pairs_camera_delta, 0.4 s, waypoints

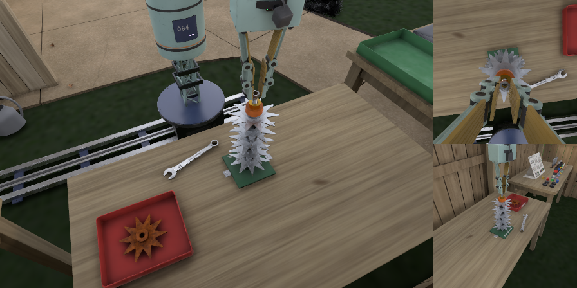R 97 -137 608, 4 62 78, -99 13 -5, 18. Camera 741, -4 -62 -79

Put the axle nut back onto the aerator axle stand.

position x=+1 y=+6 z=+7 grip=-6
